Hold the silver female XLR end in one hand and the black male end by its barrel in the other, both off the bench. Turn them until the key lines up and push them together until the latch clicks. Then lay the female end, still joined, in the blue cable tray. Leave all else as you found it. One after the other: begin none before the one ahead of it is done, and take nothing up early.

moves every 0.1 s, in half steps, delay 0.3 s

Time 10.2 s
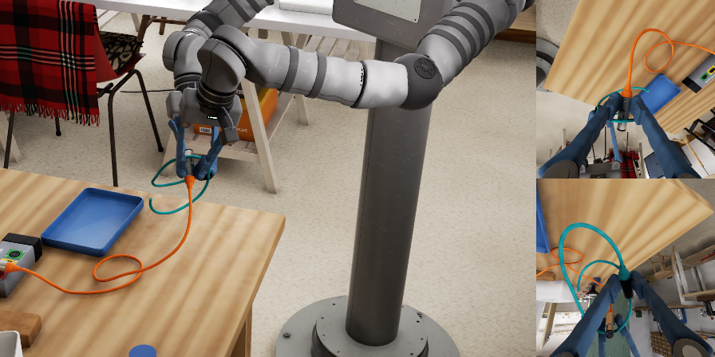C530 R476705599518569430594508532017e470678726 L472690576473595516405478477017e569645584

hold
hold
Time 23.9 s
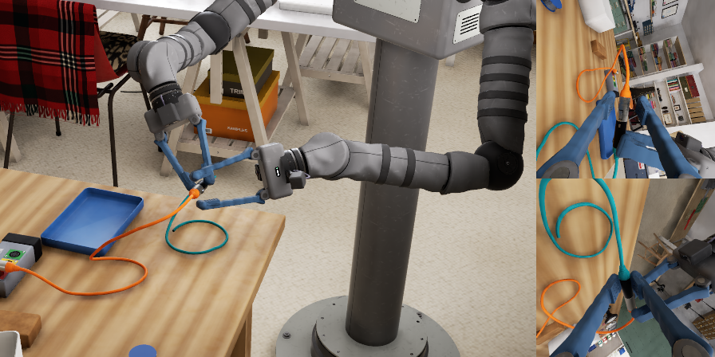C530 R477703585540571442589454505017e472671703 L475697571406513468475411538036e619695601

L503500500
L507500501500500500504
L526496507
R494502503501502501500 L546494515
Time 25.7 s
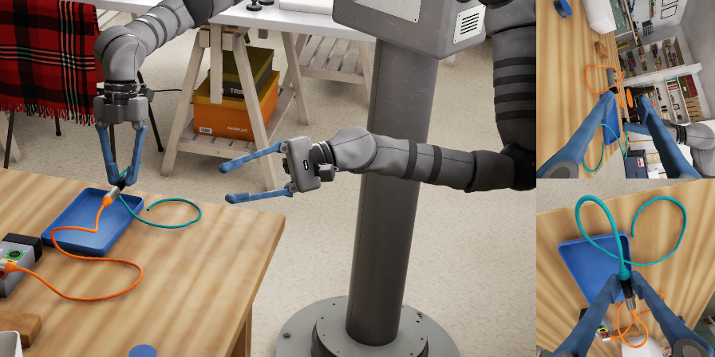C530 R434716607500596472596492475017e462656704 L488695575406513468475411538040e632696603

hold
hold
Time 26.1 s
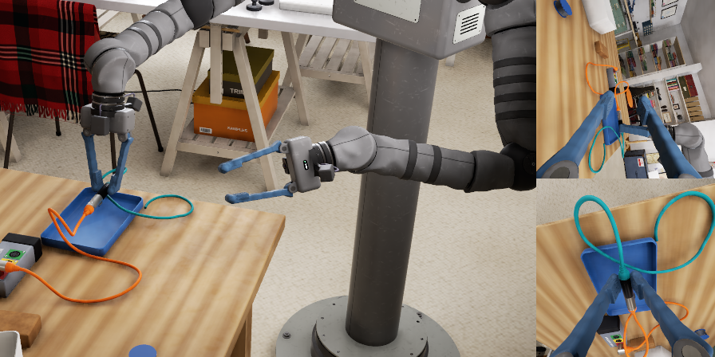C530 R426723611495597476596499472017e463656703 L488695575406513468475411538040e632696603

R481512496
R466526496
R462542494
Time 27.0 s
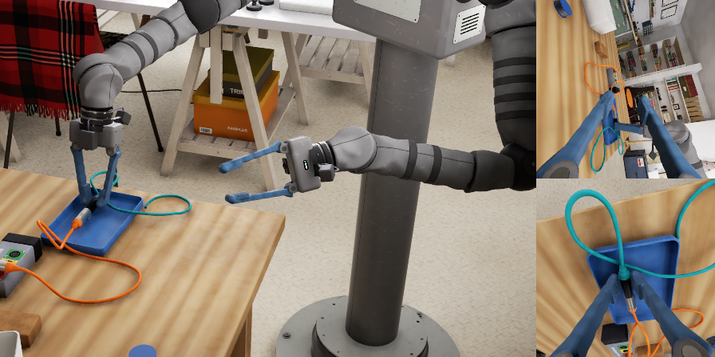C530 R419731610495597477596499472017e467656696 L488695575406513468475411538040e632696603

hold
hold
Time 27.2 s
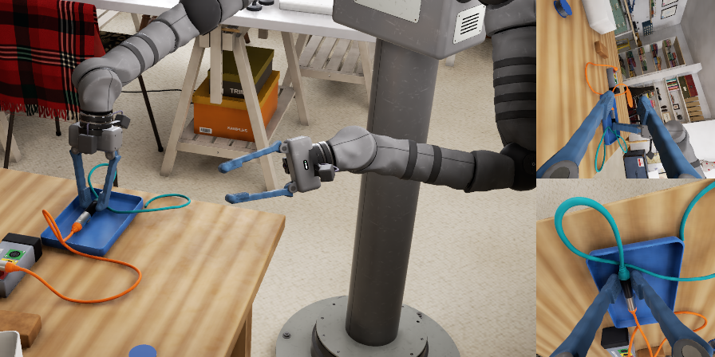C530 R419733610495597477596498472017e468656694 L488695575406513468475411538040e632696603

hold
hold
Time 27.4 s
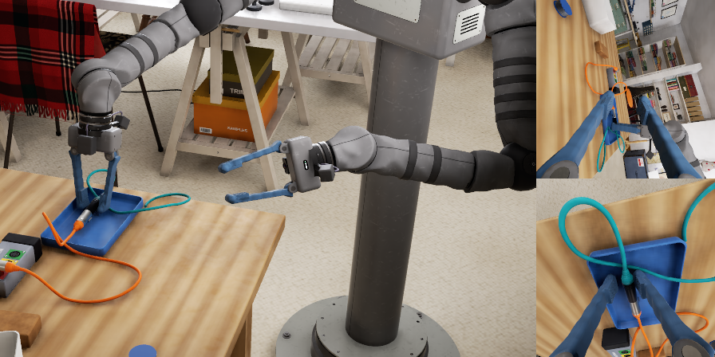C530 R419733610495597477596498472033e468656694 L488695575406513468475411538040e632696603

hold
R501482501
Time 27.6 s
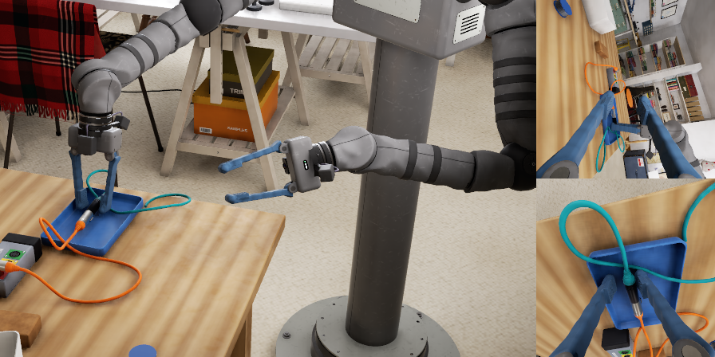C530 R419733610495597477596498472033e468656694 L488695575406513468475411538040e632696603

R501464501500500500503
R500438503499500501503
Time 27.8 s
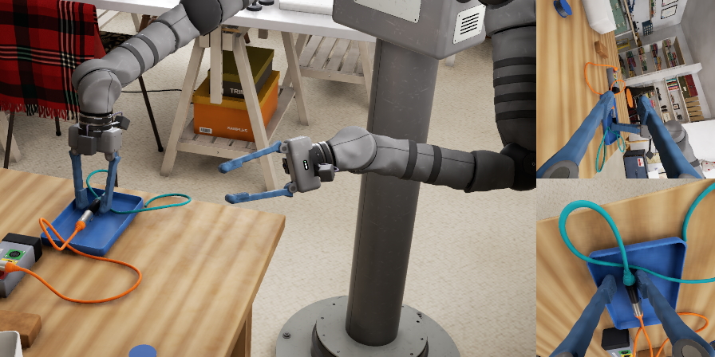C530 R419733610495597477596498472033e468656694 L488695575406513468475411538040e632696603

R502422504500500500504
R505410507
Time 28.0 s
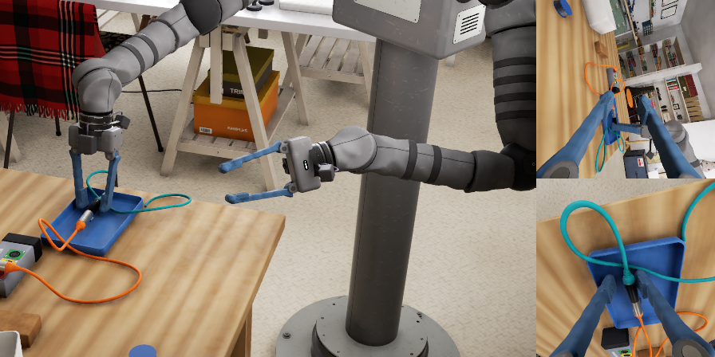C530 R419732610495597477596498472033e468656694 L488695575406513468475411538040e632696603

R510404512500500500511
R521398525
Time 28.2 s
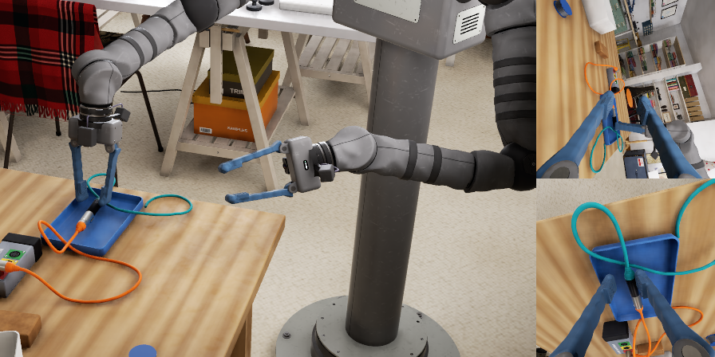C530 R419727610494597476596499472033e466655697 L488695575406513468475411538040e632696603

R528396531
R524424527
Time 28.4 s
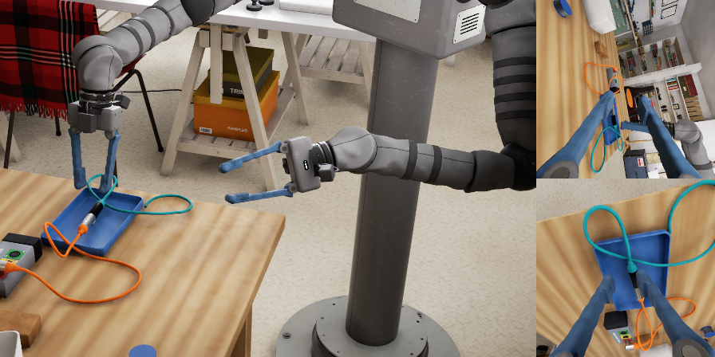C530 R420719611494597476596499472042e463653699 L488695575406513468475411538040e632696603

R513458515
R506486505 L500500500
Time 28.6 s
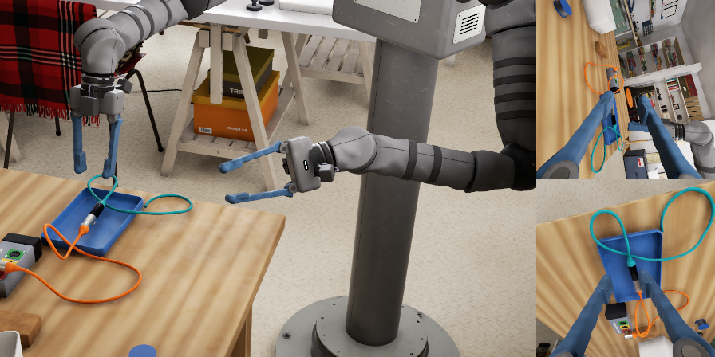C530 R421711613493597476596500472044e460650703 L488695575406513468475411538040e632696603

hold
hold
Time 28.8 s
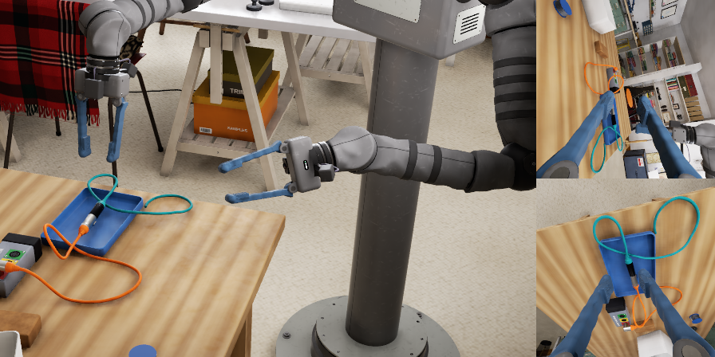C530 R423704615493597476596500472044e457648708 L488695575406513468475411538040e632696603

hold
R498526482496496502497
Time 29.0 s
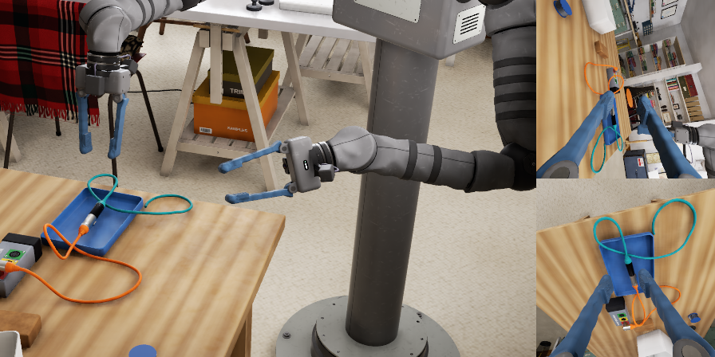C530 R424703616494597476596499472044e457647709 L488695575406513468475411538040e632696603

R494554462492492503495
R494576448487488505500
R492582444485486505500 L500500500
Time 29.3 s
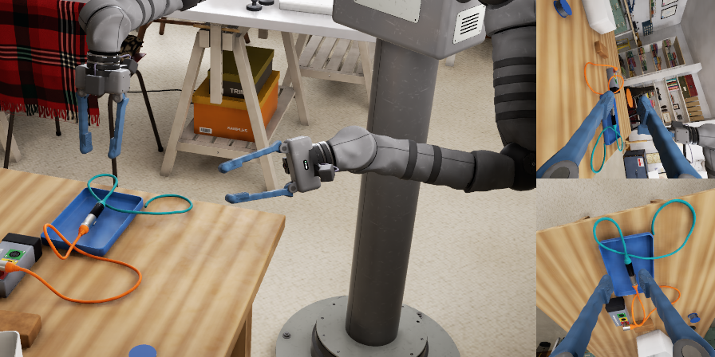C530 R424703616494597476596499472044e457647709 L488695575406513468475411538040e632696603

R492582452486488506493
R493580461490492505494
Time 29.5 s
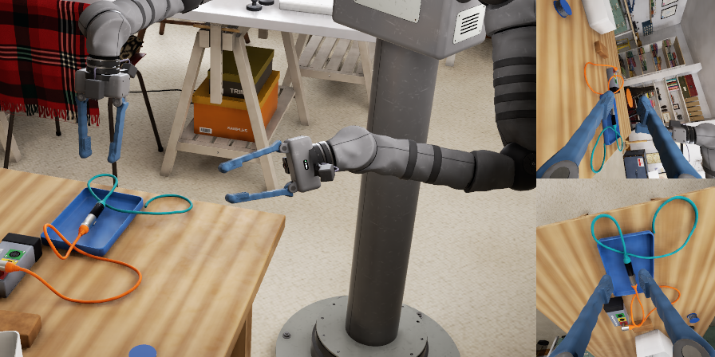C530 R423707613494597475596499474044e458649707 L488695575406513468475411538040e632696603

R496574472493496505500
R498568482
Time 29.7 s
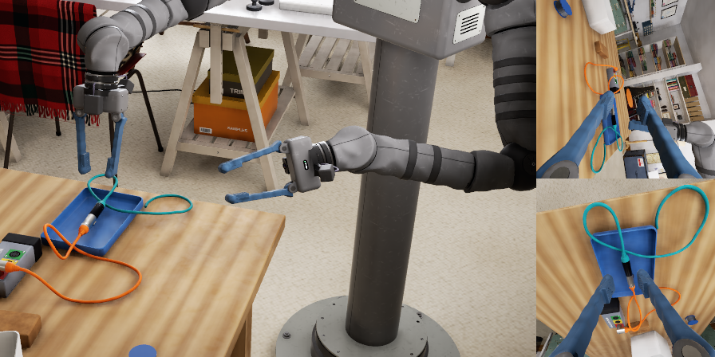C530 R423713609494595471597499478039e461652704 L488695575406513468475411538040e632696603

R497556489
R498544493
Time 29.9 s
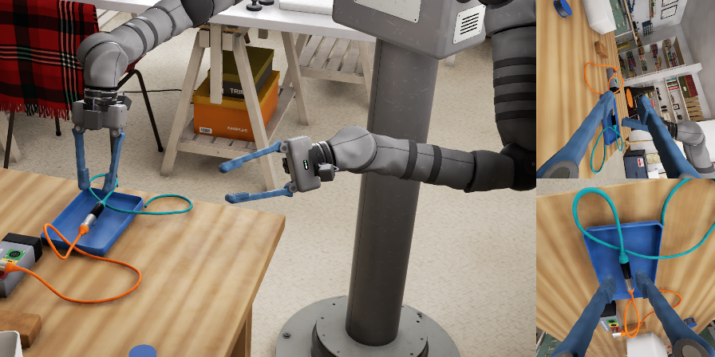C530 R422720605494594468598499481033e464655701 L488695575406513468475411538040e632696603

hold
R499512499500500500497
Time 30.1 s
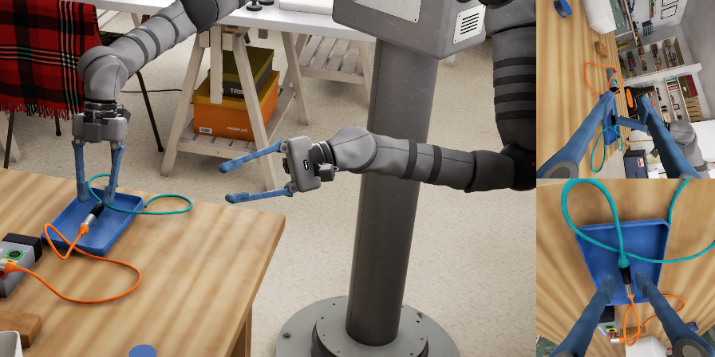C530 R422726603494594467598500481033e466657698 L488695575406513468475411538040e632696603

hold
R500502500500500500467
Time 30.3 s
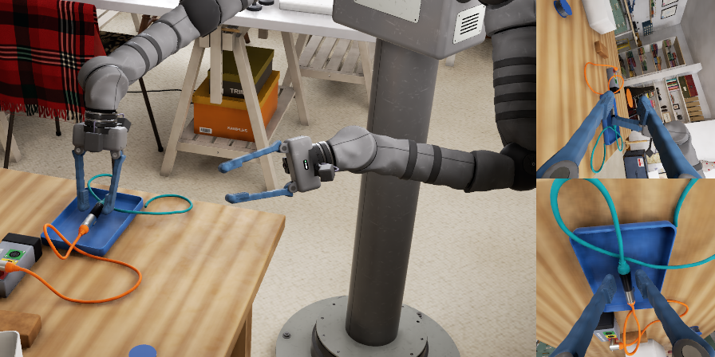C530 R422730602494594466598500481033e468658696 L488695575406513468475411538040e632696603

hold
hold
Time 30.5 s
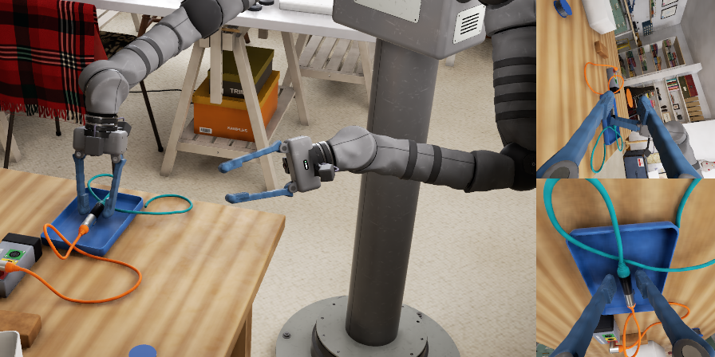C530 R422731602493594466598500481033e468658696 L488695575406513468475411538040e632696603

hold
hold
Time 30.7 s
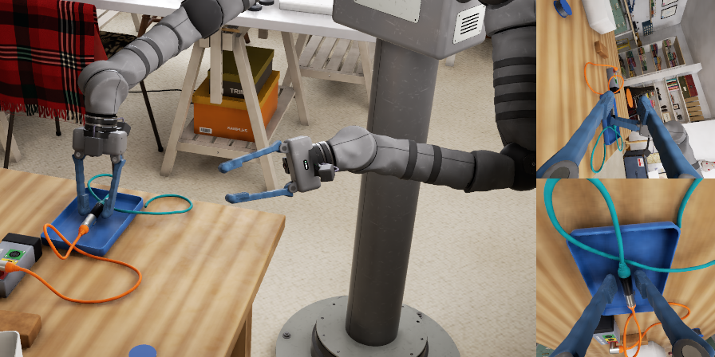C530 R422731602494594466598500481022e468658695 L488695575406513468475411538040e632696603

hold
R500484508
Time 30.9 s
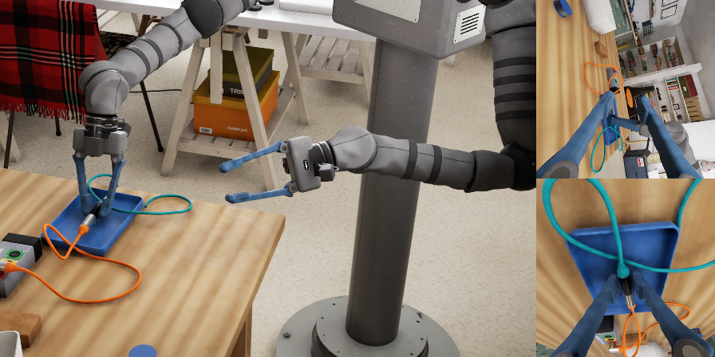C530 R422731602493594466598500481017e468658696 L488695575406513468475411538040e632696603

R504470520504500498500
R509470538510500498500
R512478552515500495500
R515490563520500496500
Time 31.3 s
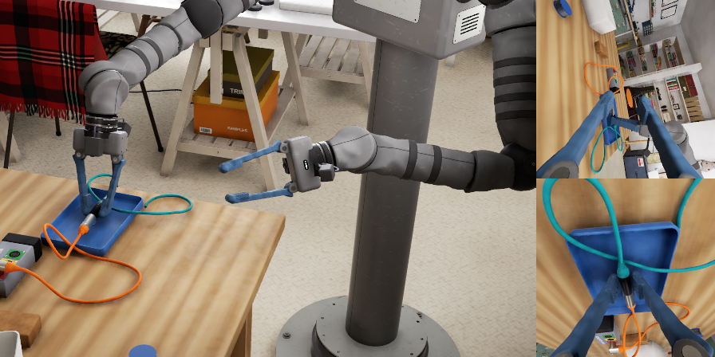C530 R422731602493594466598500481017e468658696 L488695575406513468475411538040e632696603

R515496566521500495500
R515504549518500495500
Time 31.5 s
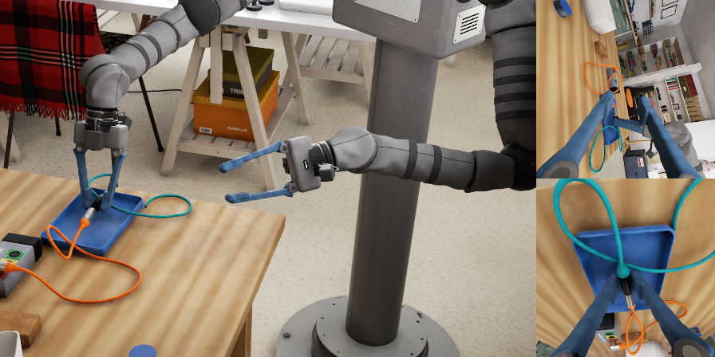C530 R422728605494594468598500481017e466658699 L488695575406513468475411538040e632696603

R508512529515500495500
R503520508
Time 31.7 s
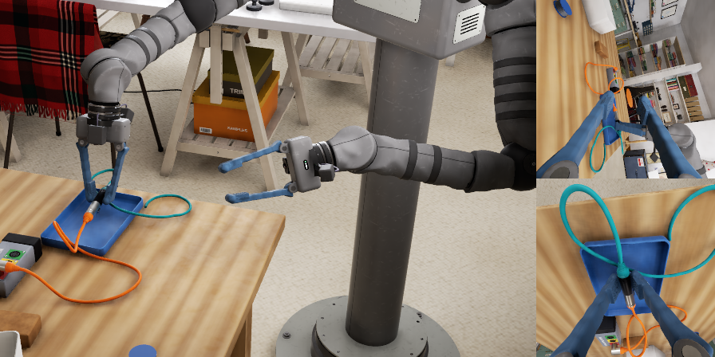C530 R423727610494596473598500481017e464657702 L488695575406513468475411538040e632696603

R500522497
R500518494
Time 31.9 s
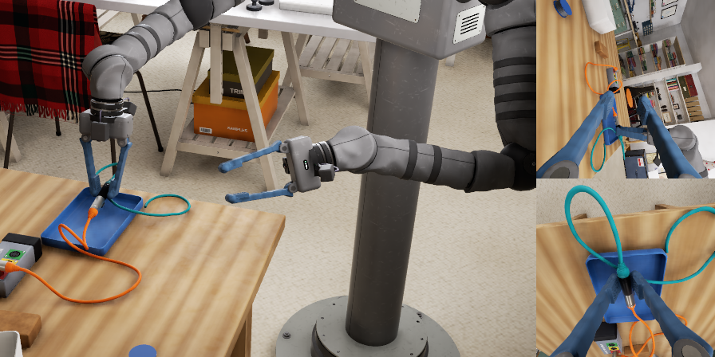C530 R425727615495597478598500481017e462657705 L488695575406513468475411538040e632696603

hold
hold
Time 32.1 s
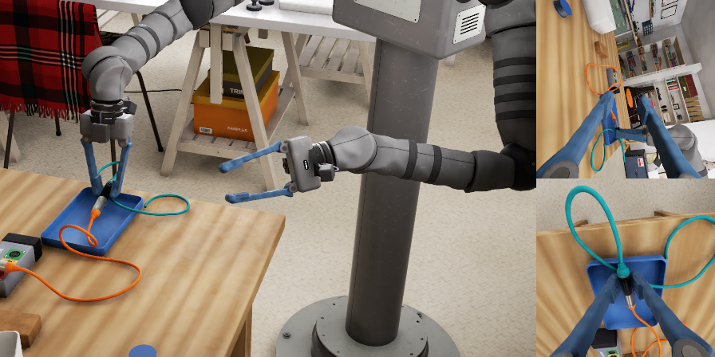C530 R425729616497598481598500481017e463656703 L488695575406513468475411538040e632696603

hold
hold
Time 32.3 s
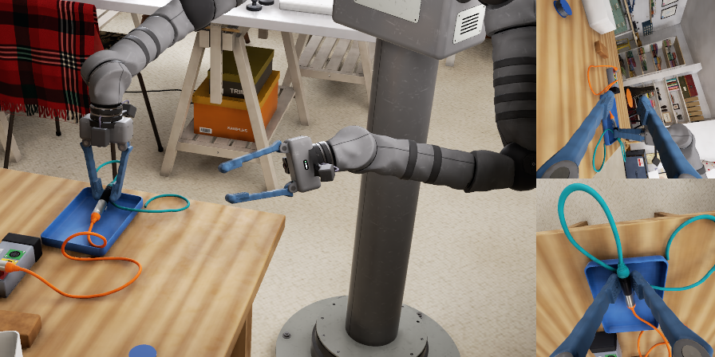C530 R425730616497598482598500481017e464656702 L488695575406513468475411538040e632696603

R500502500
R500504500500500500515
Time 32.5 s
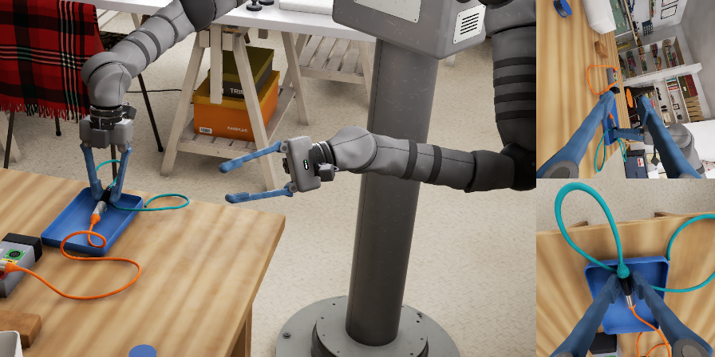C530 R425731615497598482598500481017e464656701 L488695575406513468475411538040e632696603

hold
hold
hold
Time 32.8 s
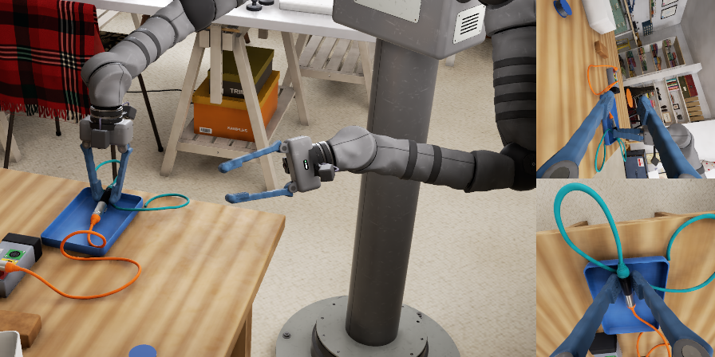C530 R425731615497598482598500481017e464657701 L488695575406513468475411538040e632696603

hold
hold
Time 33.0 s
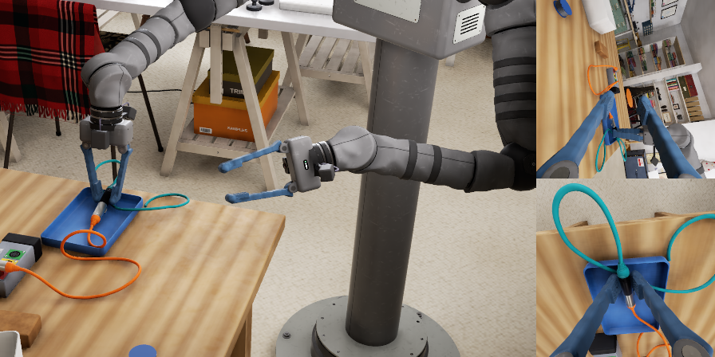C530 R425731615497598482598500481017e464657701 L488695575406513468475411538040e632696603

hold
hold
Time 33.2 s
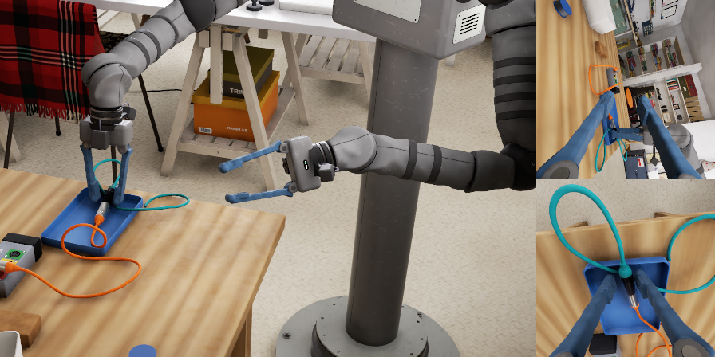C530 R425731615497598482598500481033e464657701 L488695575406513468475411538040e632696603

hold
hold
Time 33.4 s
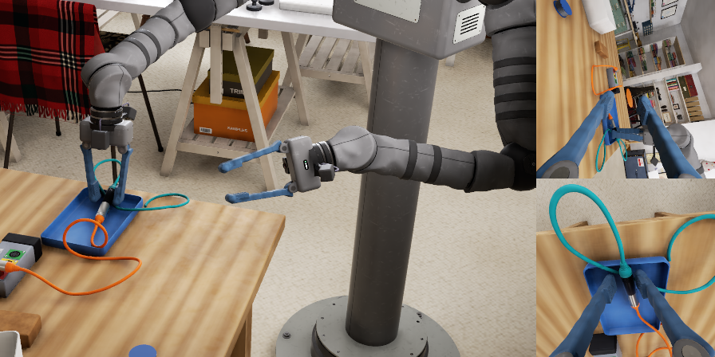C530 R425731615497598482598500481033e464657701 L488695575406513468475411538040e632696603

R500482500
R500464500500500500503
R499438501
R500424503500500500505
R503410508
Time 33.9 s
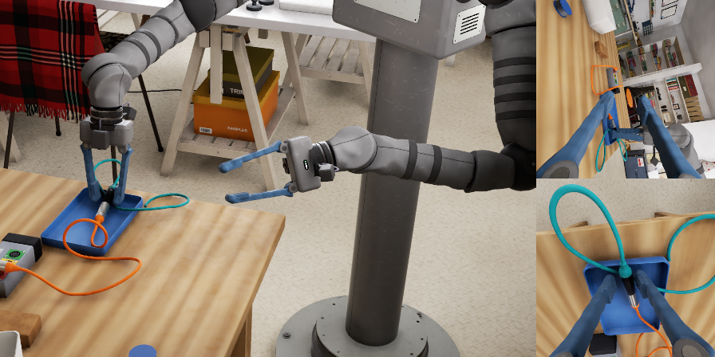C530 R425731615497598482598500481033e464657701 L488695575406513468475411538040e632696603

R510404512500500500511e474466528
R519396523e472466539
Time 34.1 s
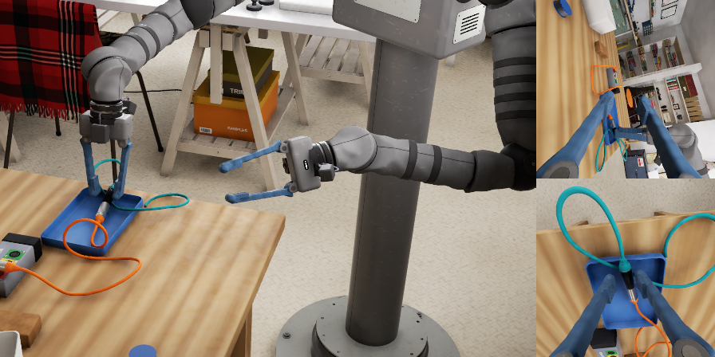C530 R425727615497598482598500481033e463655702 L488695575406513468475411538040e632696603

R527396530
R522424526
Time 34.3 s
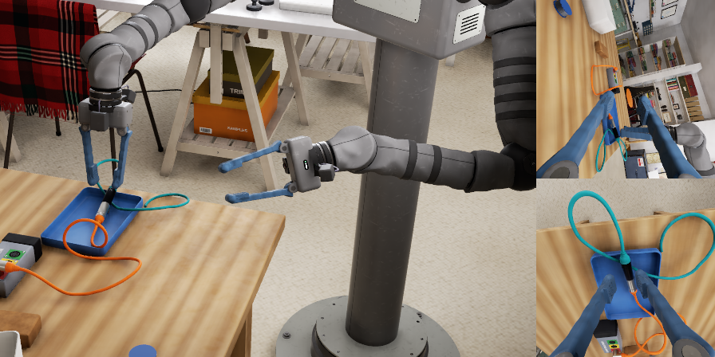C530 R425719616496598482598500481038e461652704 L488695575406513468475411538040e632696603

R515458516
hold
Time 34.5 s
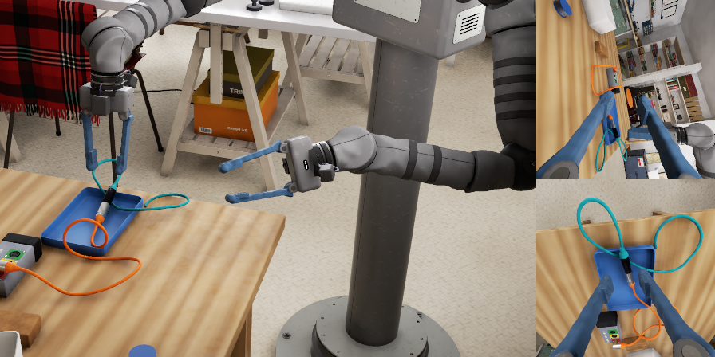C530 R426711617496598482598500481044e458649708 L488695575406513468475411538040e632696603

hold
hold
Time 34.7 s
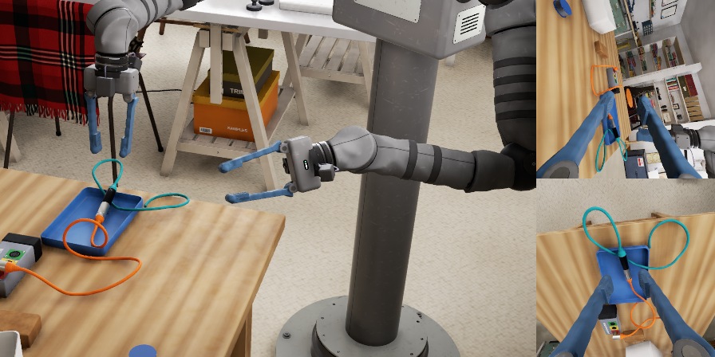C530 R428705619496598481598501481044e456647712 L488695575406513468475411538040e632696603

hold
hold
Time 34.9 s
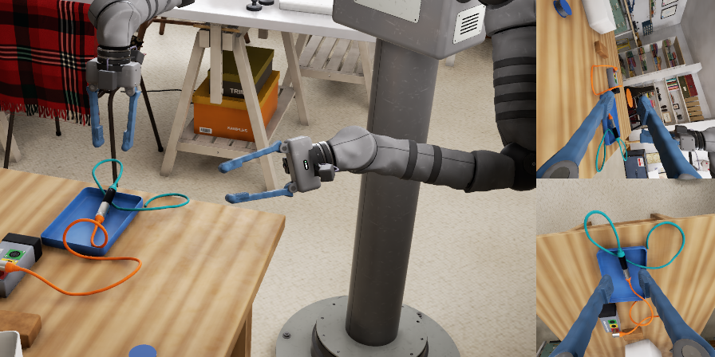C530 R429702621496598482598500481044e455646712 L488695575406513468475411538040e632696603

hold
hold
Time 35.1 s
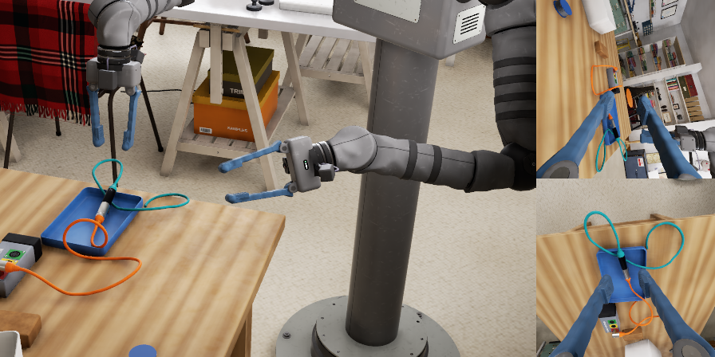C530 R429701621496598482598500481044e455646712 L488695575406513468475411538040e632696603

hold
hold
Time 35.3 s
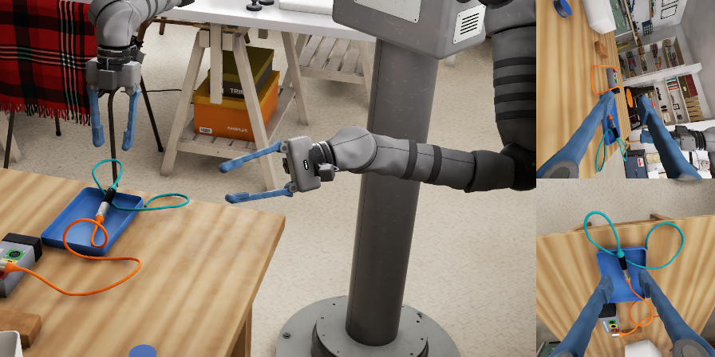C530 R429701621496598482598500481044e455646712 L488695575406513468475411538040e632696603

hold
hold
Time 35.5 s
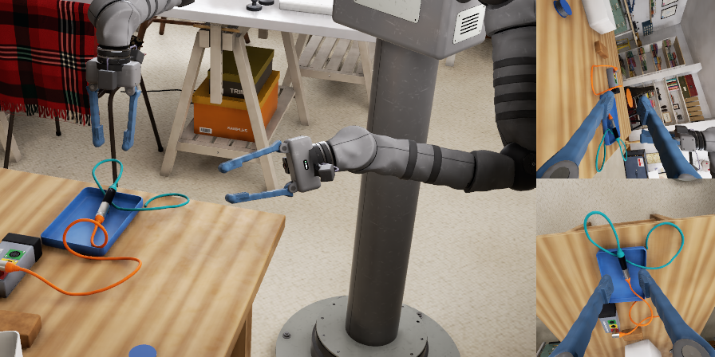C530 R429701621496598482598500481044e455646712 L488695575406513468475411538040e632696603

hold
hold
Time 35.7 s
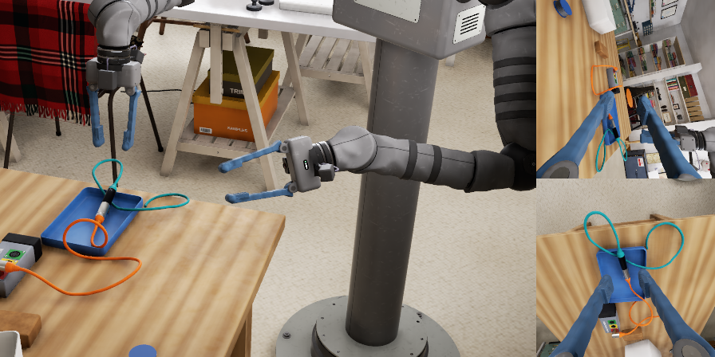C530 R429701621496598482598500481044e455646712 L488695575406513468475411538040e632696603

done
